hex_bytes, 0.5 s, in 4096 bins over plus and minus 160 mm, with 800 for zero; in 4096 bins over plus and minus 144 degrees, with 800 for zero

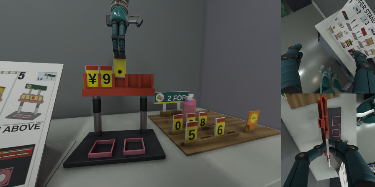R -76 -106 359, 0 100 -4, 8 -4 -100, 0, tips 0 -10 145, 12 7 146, -12 8 146. L -428 -150 -126, -37 86 34, 44 -17 88, 126, tips 0 75 145, 12 -74 147, -12 -74 147. Base. Head -46 6. Camera 225, 0 11 99, 100 0 0

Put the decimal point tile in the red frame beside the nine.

8027ED9CB800800800FFF800800800800800800800800800800800800800800800000800800800800800800800800800800800800800800
